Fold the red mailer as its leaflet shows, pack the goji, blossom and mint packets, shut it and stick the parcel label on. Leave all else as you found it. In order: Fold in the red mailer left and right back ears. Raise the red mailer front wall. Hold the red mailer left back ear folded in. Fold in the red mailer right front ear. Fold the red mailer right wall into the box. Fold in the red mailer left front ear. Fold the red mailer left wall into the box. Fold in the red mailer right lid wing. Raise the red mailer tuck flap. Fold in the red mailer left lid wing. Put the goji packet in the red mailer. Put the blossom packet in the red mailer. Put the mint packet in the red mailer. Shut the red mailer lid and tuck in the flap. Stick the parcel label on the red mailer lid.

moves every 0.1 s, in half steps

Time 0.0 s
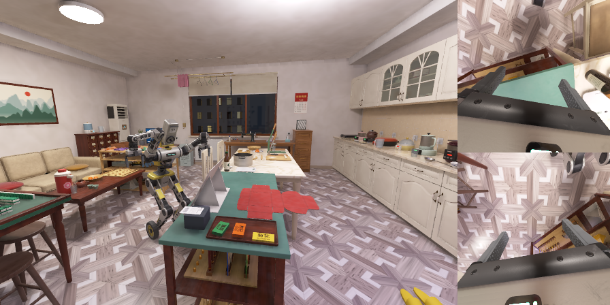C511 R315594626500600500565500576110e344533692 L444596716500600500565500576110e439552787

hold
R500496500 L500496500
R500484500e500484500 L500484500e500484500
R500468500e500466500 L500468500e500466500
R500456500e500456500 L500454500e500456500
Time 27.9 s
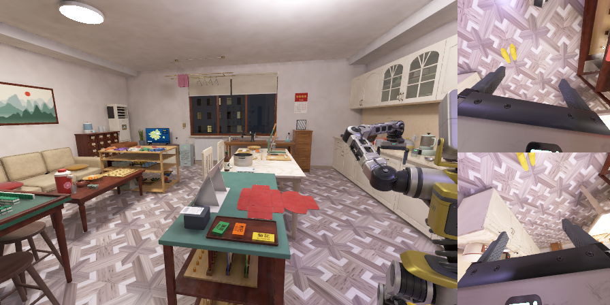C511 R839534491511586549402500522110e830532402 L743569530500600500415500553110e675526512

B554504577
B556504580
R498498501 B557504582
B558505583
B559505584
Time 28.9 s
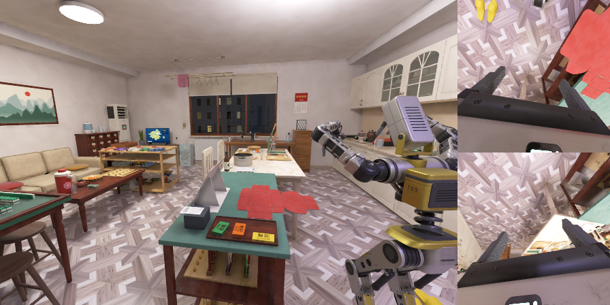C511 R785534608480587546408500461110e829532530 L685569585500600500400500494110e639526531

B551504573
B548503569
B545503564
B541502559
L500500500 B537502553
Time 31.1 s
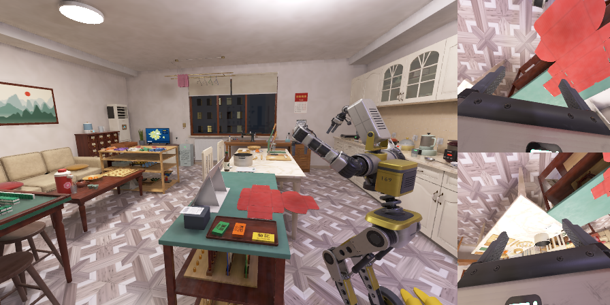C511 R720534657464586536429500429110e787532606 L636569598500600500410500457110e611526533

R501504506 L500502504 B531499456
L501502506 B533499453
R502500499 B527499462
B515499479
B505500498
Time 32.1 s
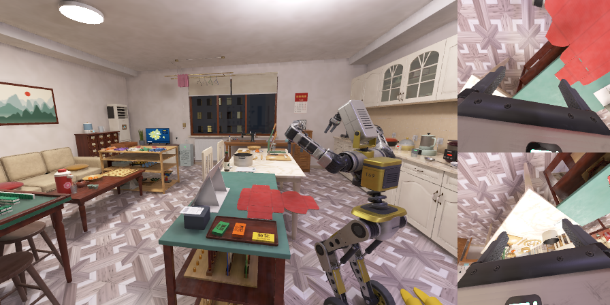C511 R725535673467586538424500435110e785532620 L636569621500600500407500464110e606526554

B518501556
R498500501 B520501563
B522501568
R497500499 L497500499 B523501573
B524502577
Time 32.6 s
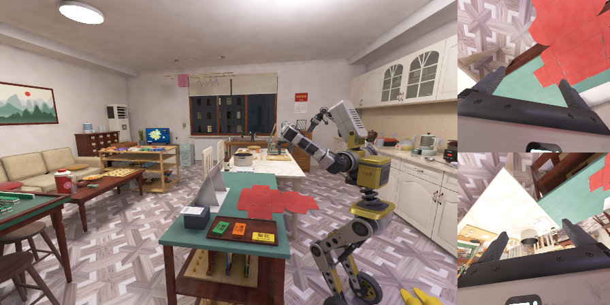C511 R685534681459586529441500419110e755532644 L612569610500600500417500444110e597526537

L499502498 B525502580
B525502581
B525502581
B525502579
B524502577
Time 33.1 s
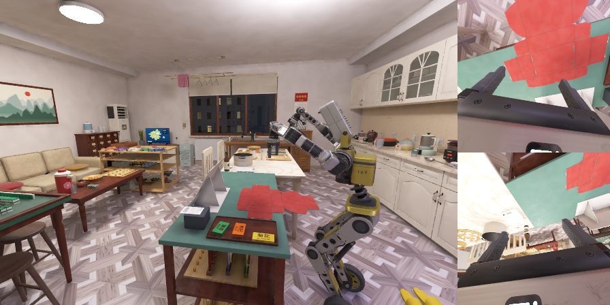C511 R633535678452587516468500405110e711532663 L584569587500600500438500422110e592526514

B523502574
B521501569
L500498500 B520501563
B518501556
B515501549
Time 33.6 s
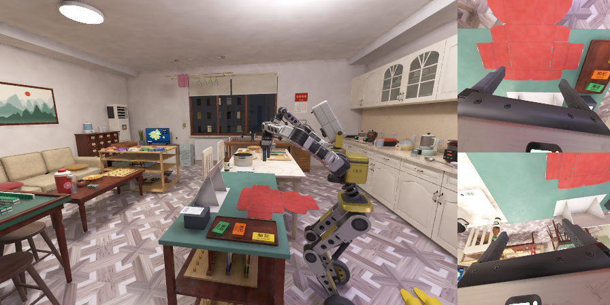C511 R591535662450587503493500400110e671532668 L567569562500600500460500408110e594526494

B512500541
R503498501 L503500501 B510500531
B507500522
R502500503 L499500503 B504500512
hold
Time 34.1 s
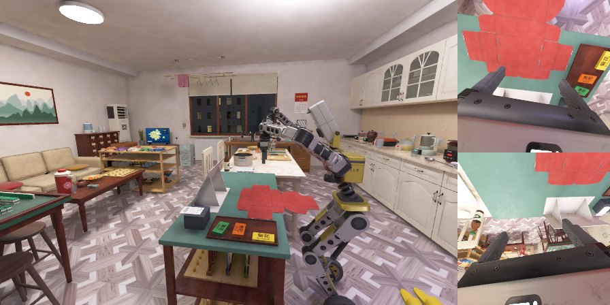C511 R572534651450587497506500400110e654532667 L561569549500600500472500404110e596526486

hold
R501500502 L501500502
hold
hold
R510532489485536483473 L508522486506458494466
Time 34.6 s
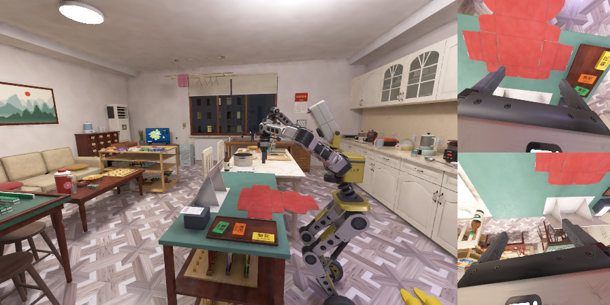C511 R573534651450586497506500400110e655532668 L561569549500600500472500404110e596526487

R518564477471570469460 L515546472510416489460
R520576468467584462460 L515556464513400487460e513514438
R525574468465584463460 L515554467513400487460e520512438
R525572468465586463460 L515552467510400486460e521516440
R524572466465586463460 L516554466509400485471e522518441
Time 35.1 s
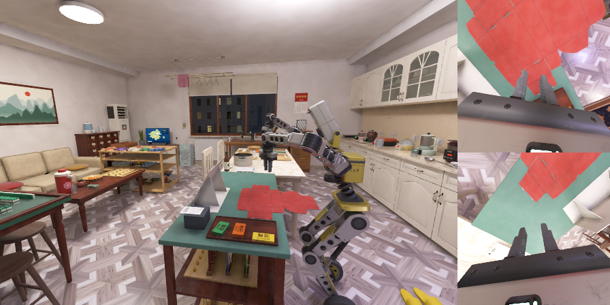C511 R579553644478597495435482426030e650535666 L565583541505599513555508417025e599530471

R522574463468588464479 L515556464508400486500e524516445
R523578465470590467488 L516558462502398485495e518530446
R522584463476592473500 L515560460500398481500e512546448
R521590461482594476500 L516562457497400481500e512546452
R521594458489596479500 L517562456496400482500e515548455
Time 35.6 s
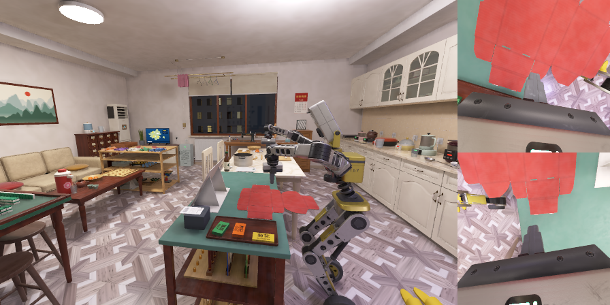C511 R585578632496598480401499513000e651542670 L570601529504598520600495506000e604539457

R521596458494596480500 L517562456494400483500e515550460
R521598458497598481500 L516564454490400485500e515544467
R521598461498598482500 L515566453485400488500e512542474
R520598464504598483500e494508499 L514568451479400492500e504536483
R519600467510598486500e482502490 L514572451473404495500e496532493
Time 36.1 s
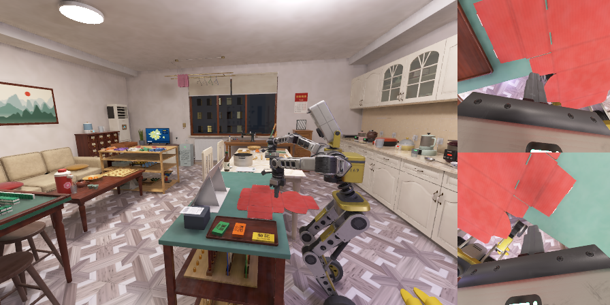C511 R591605622496599485450511586000e652547673 L574619516499600508554493584000e607551449

R520602468518596487500e466500479 L512586462476418499500e484528505
R522604472522592486500 L510594475481438500500e479536511
R517610475520576490500 L506562487490466499500
R512608478515556493500 L502522496497488499500
R507568489508530497500
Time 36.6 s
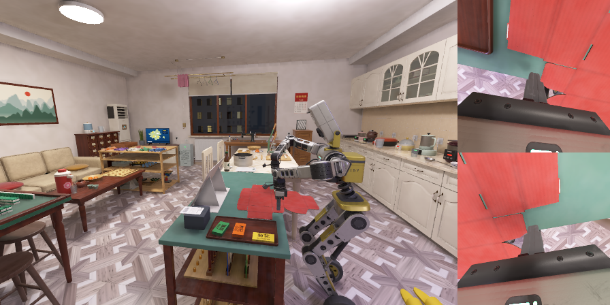C511 R595633615501600503516497599000e639551665 L576634512499600497518503598000e604557450

R502522496
L502498499500500500500
R500498500500500500500
R497504499 L500504500
R500524496 L499524503
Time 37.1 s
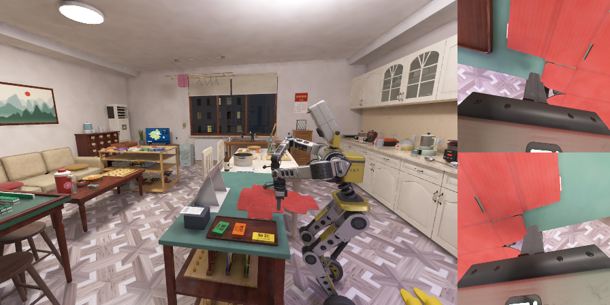C511 R595635614501600504518496598000e638552664 L576635512499600497518503598000e604557450

R503544493 L500544504
R502542492 L503542508
R499526491500502500500 L504526510
R497512488 L503512512
R498502485 L501504513
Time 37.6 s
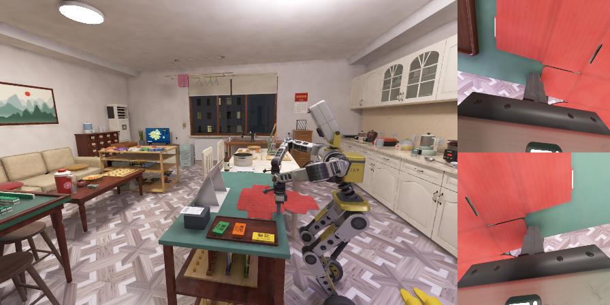C511 R595642612501600504519496598000e635556662 L577642514499600496518504598000e601560453

R498496485 L502496515
R498488489 L503488512
R499476487494498501500 L502478515506500499500
R498472485489498502500 L502472518511502498500
R500480493 L506480525
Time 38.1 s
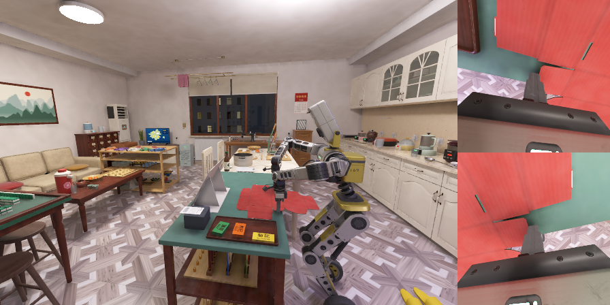C511 R595638611501600502519498598000e635555662 L577638515500600498518502598000e601559453

R503492505 L509492532
R507498519 L512498542504500500500
R510500527 L515500550
R508500524 L514500545e479492527
R507500515 L512500538
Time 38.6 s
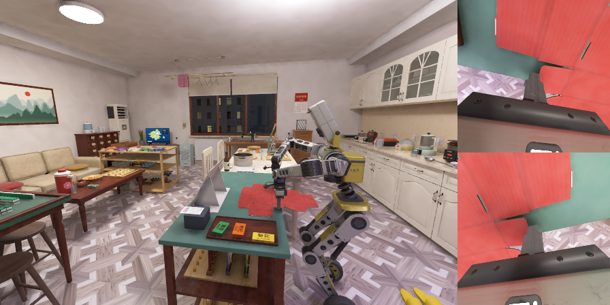C511 R597637619500600502519498598000e641555667 L580638523500600497518503598000e597557458

R504500502
hold
hold
R498492485494498501500e502490499 L501518506503502501500
R496484479491500501500 L500534500498502501500
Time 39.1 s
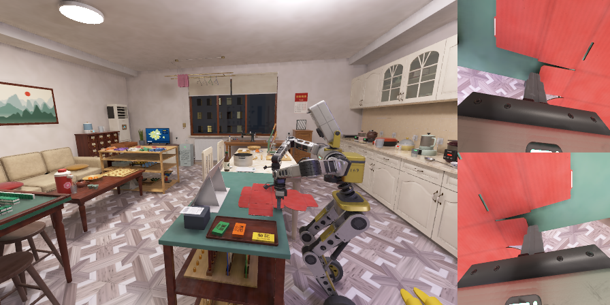C511 R597636620500600501518499598000e642554668 L580640523499600496518504598000e595558460

R495478473487500501500 L498528501
R494476468482498504500
R493476462475498506500
R492482453470498505500
R490490447468500506500
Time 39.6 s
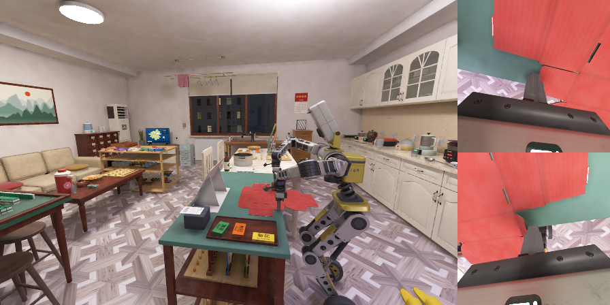C511 R596630611497599483518517597000e645554670 L580642523499600495518505598000e595559461

R490496447470500505500
R494492442477500505500
R496494437483500503500
R492508432485500502500
R487526435485500502500
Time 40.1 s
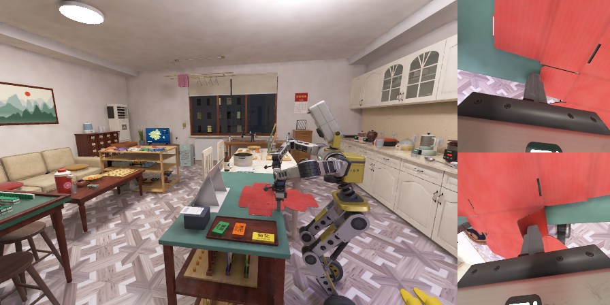C511 R594630595494594466517535592000e642558669 L580642523499600496518504598000e595559461

R489540448488500503500
R493546462489500502500e479526485
R496544479e486520490
R499536491 Le498498504
R501524497 L502504511
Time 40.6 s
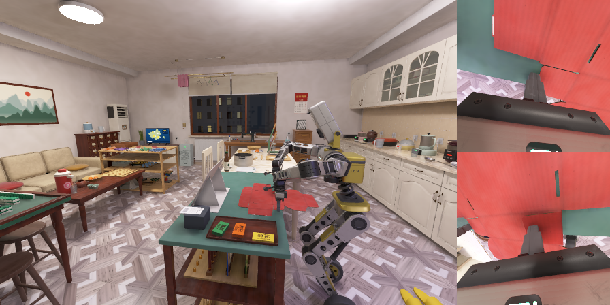C511 R593639588493591460517540590000e636563664 L580642523499600496518504598000e595559461

R499524498500500500500 L503504517
L503498519
L503492519
L503484519509500499500
L504478521512500497500
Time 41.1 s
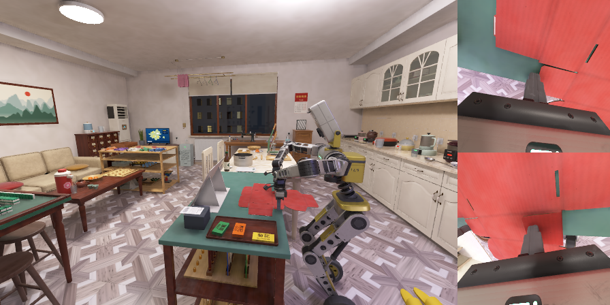C511 R593639588492591460516540590000e636563664 L580640524499600495517505598000e594558462

L503474524514502496500
L504472526512502497500
L504472528515502498500
L506474532519502497500
L506476539527500495500
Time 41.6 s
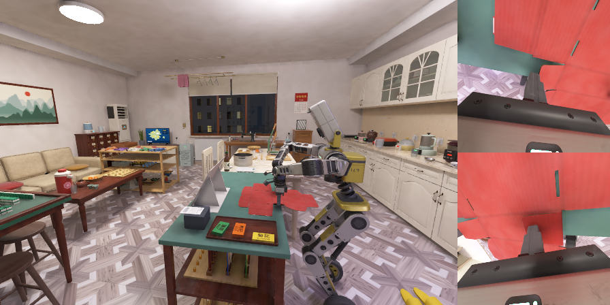C511 R593639588492591460516540590000e636563664 L580633526500600503518497598000e597556458

L508480547532500494500
L509488556533500493500
L509496556529502494500
L512494556526500496500
R500524500 L517496560519500497500e486498518
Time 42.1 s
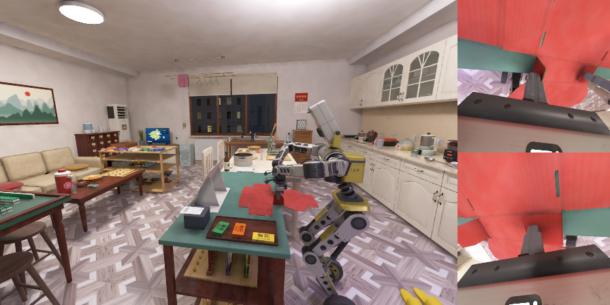C511 R593639588492591460516541590000e636563664 L583629541505595530517470594000e598559456

L517510565514500496500
R500516500 L513526565514500496500
R501478497497500499500 L508540554512500497500
R500434496493500500500 L505548537511500498500
R499404494 L504542521
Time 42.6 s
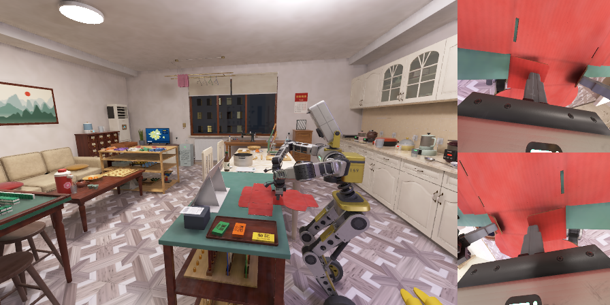C511 R592630587492590457516544588000e638561666 L586638555508592540517460590000e592563465

R494410494497500502500 L501534509
R458452489488500503500 L499520503
R419496484479500504500
R404526475476498510500
R409538468477496519500 L500508500500500500500
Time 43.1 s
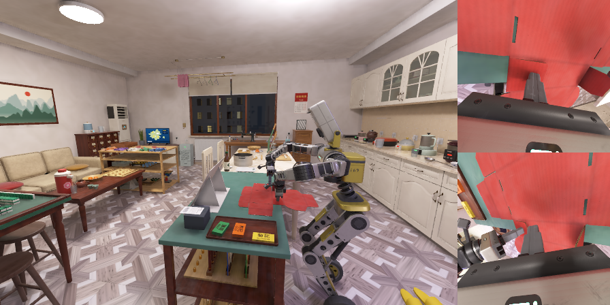C511 R576624582487582444512557581000e635564663 L586639555507591540517459590000e591564466

R421552460481492531500 L499474503504500500500
R436558458488492538500 L500434504506500499500e511470484
R466538472495496527500 L501408506504500500500
R489514490497500511500 L495412503501504502518
L453444496493528511500
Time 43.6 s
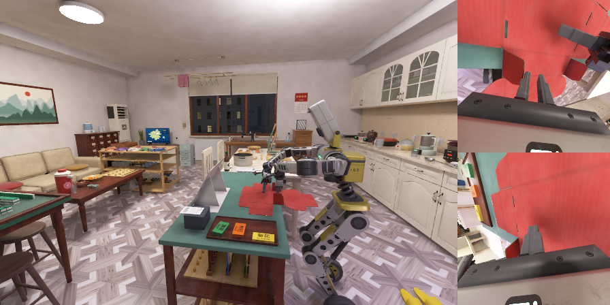C511 R565633575474573437497564576000e630575658 L585621556508590542520457588018e593558463

L405476491485554521521
L384494492481570526500
L385500494480576529521
L395504502483584525500
L406510512483590522520
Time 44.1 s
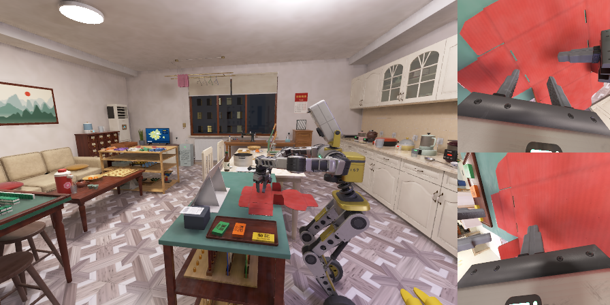C511 R566633575474573437497564577000e631575658 L559620555508597523575479563058e586557478

L417518519484592520500
L425522523485592517519
L430526527485594514500
L434530530485592514508
L442542532489582509500
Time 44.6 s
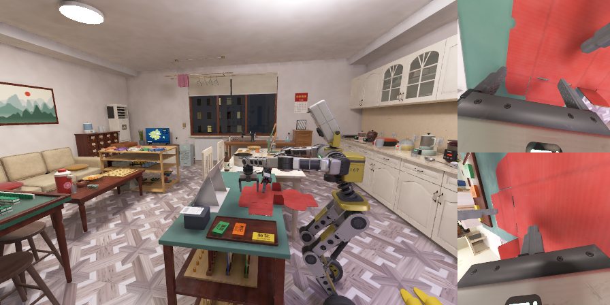C511 R565634575474573437497564577000e631575658 L537626563505600502597496477105e581562505

L447556533493570507500
L462550526495550508500
L482526513499524506500
L494506501499506503500
L497502499
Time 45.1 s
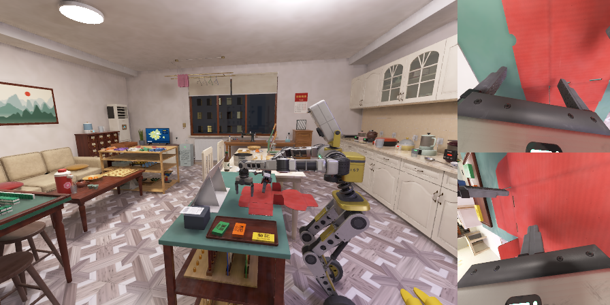C511 R566633575474573437497564577000e631575658 L531634567503600499586497449105e583569521

hold
hold
R501516506 L506524510500502500500
R503532512500502500500 L510546520
R504534510 L510544515500502500500
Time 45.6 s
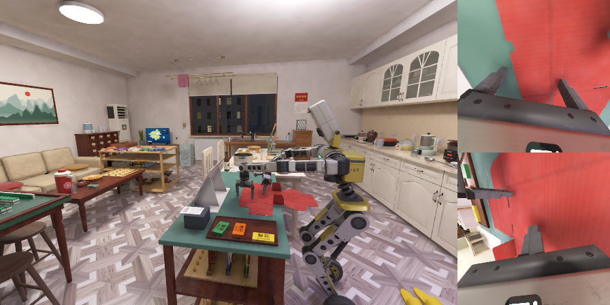C511 R566637577474573437497564577000e631577658 L532639569503600499586497449105e584572523

R501526502 L507524503
R500528500 L510508496
R500534500 L515504498
R500534500 L519504497
L524504497
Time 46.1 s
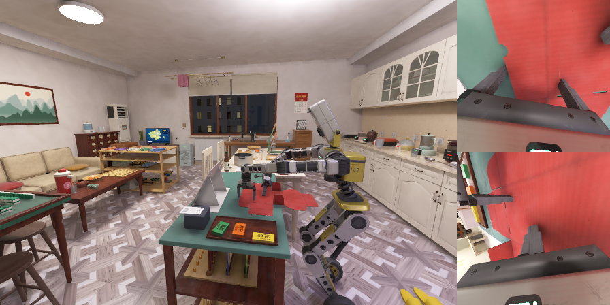C511 R566640577473572436497566575000e632580658 L534641569500600499586499449107e583572520

L526500496
R501534502 L523492500
L520486502
L519484504
L518482505
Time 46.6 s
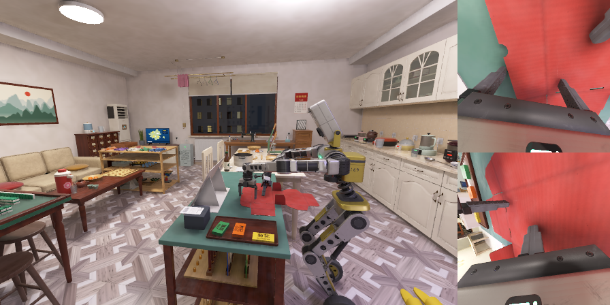C511 R566640577473572436497566575000e632580658 L536638568500600499587499451106e582569515

L517480504
L517480504
L506478499
Re497508495 L504476500e500478496
L504476500499500498485
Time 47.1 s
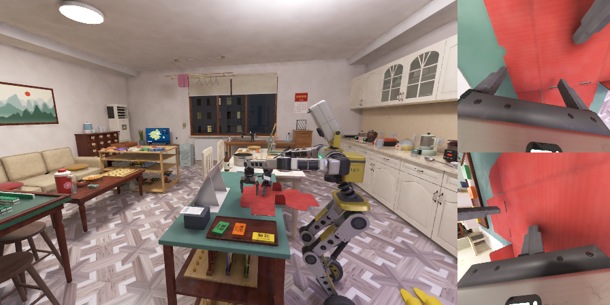C511 R566640577472571436496566575000e632580658 L540632568502600499586498448104e582565513

L506476501500496500500
L506478501502492499474
L506482501508486497500
L511488498514480496483
L522496493521476492500
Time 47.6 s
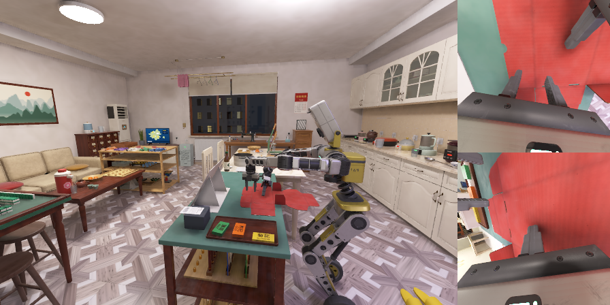C511 R566640577472571436496566575000e632580658 L543626568503600506591500460048e581562507

L535502492525476491496
L546506497529476489500
L549510502530476488500
L544518498530486488500
L536524489528496492500
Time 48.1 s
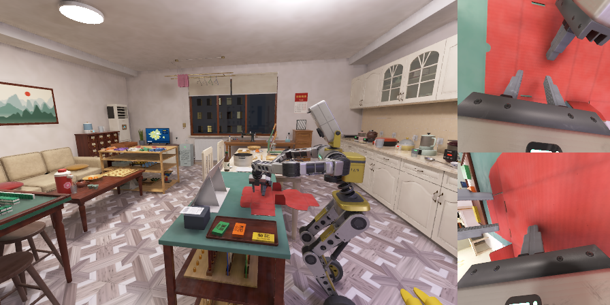C511 R566640577472571436496566575000e632580658 L555629567509594534597499476044e583566487

L526532489512500497500
L520538494493500500500
L515540498
L511536498
L503524498
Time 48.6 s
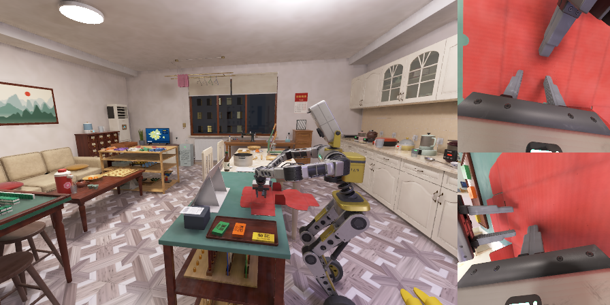C511 R566640577472572436496566575000e632580658 L560638565509594533597499477044e584570483

hold
hold
L497502499
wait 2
L496504500
hold
L496504500
hold
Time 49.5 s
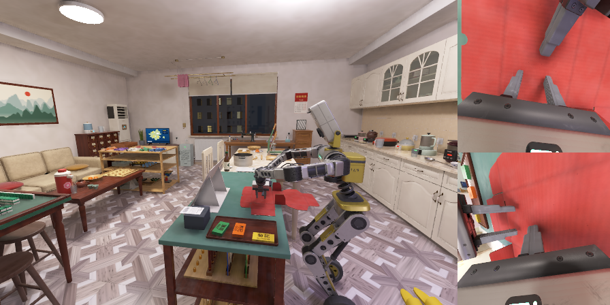C511 R566640577472571436496566575000e632580658 L560638565509594533597499477044e584570483

hold
hold
R504536502 L461490501484512505525
R504538502 L423478501469524510540
R504542502 L408470504465530512528
R504544502 L408476501465530512521
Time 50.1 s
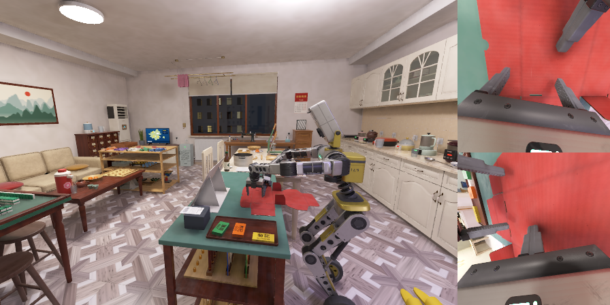C511 R566640577472571436496566575000e632580658 L547634565507599515593499463093e581567497

L416500505470524509500
L429526514478516507500
L459544514489510505500
L488546510497504502500
L500540504
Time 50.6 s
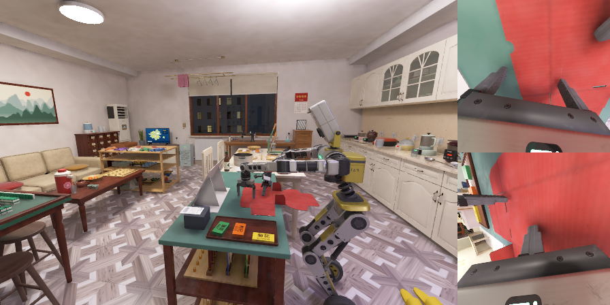C511 R566640577472571435496567575000e632581658 L534639568503600499587497451105e583571519

L502526503
L506516499
L512510497
L521512496
L524510497
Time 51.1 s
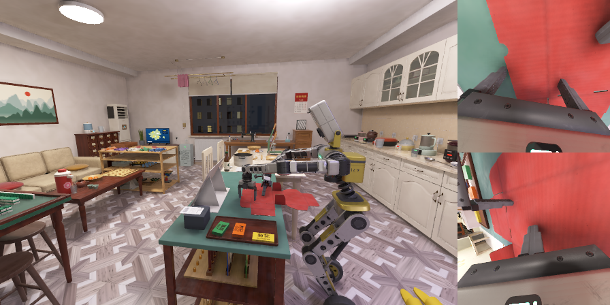C511 R566640577472571435496567575000e632581659 L536641568501600499587499451106e582572516

L524506497
L523500500
L520492502
L518484503
L517482504
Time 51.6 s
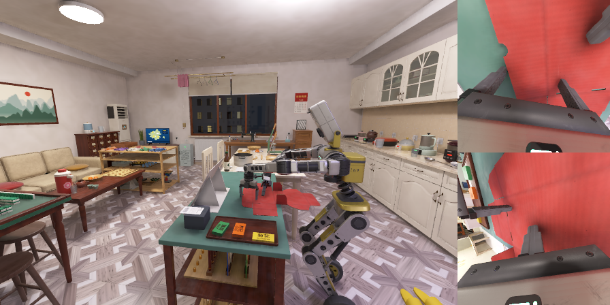C511 R565640577472571435496567574000e632581658 L538639566500600499588500453106e582569512

L515482505
Re495508492 L515482505e499482498
L517480504
L503478498
L504478500499500498485
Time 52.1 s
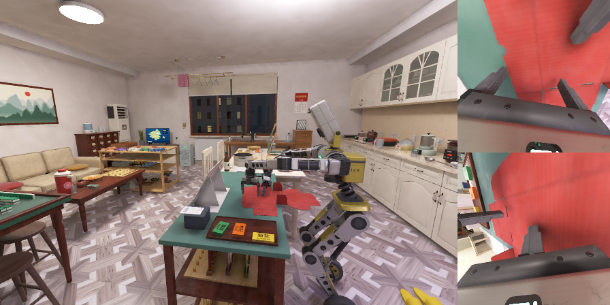C511 R565640577471571435496567574000e632581658 L541633567502600499587498451105e582565510

L506478501499496498500
L505478504502494499469
L506482501508486497500
L509488499514480496483
L520496494520478494500
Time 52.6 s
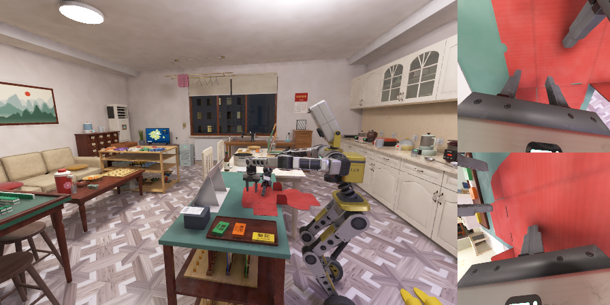C511 R565640577471571435496567574000e632581658 L544627567503600504592499460048e581562505

L533502493525478491496
L546506497529476489500
L550510504530474488500
L545518500531482490500
L535524492531494493500
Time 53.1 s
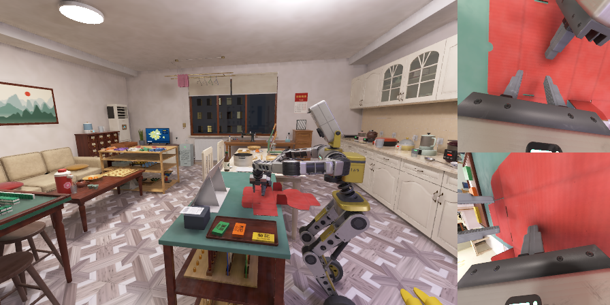C511 R565640577471571435496567574000e632581658 L556629566507595531598499480044e583565485

L527532490514500496500
L520538494494500499500
L513542499488500500500
L511540498
L503526498
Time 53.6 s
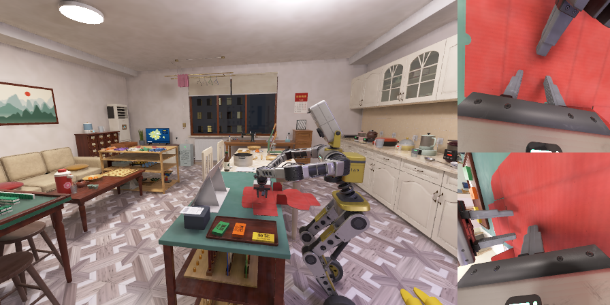C511 R565640577471571435496567574000e632580658 L562638565508594533598499480044e584570482

L500510500
hold
hold
R508530502 L455490507484516505526
R508516502 L417476514469530510540
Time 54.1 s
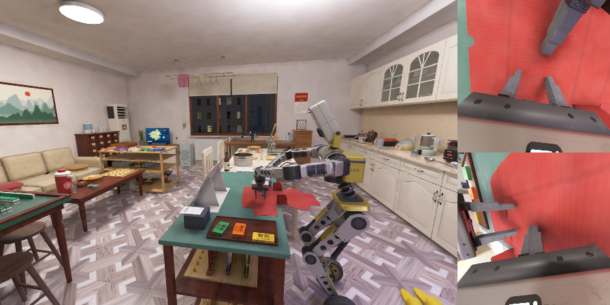C511 R565640577472572436497566575000e632580658 L556637565507596525596500473065e583569485

R508502502 L405466522464534511540
R508488502 L408468520465532512525
R505480508503498498500 L425484519475524509500
R498476515502496499500 L442504517484514505500
R498480520500494500500 L450516517489508505500
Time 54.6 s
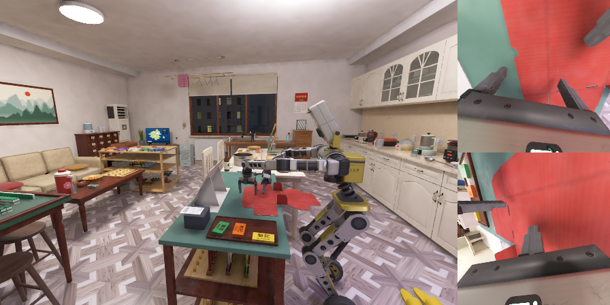C511 R566636579474573437497564577000e632577659 L537633570504600502589497454105e582567515

R499484517 L457516515493506504500
R499490510500498500500 L478508509497504502500
L494504501498502501500
L498502501
R500502500
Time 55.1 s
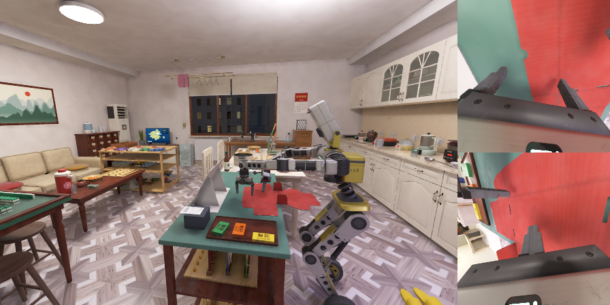C511 R566634581476573437495564576000e633577661 L532635572503600499587497451105e585570527

hold
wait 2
R500502500 L502500499
L503498501
R500502500
hold
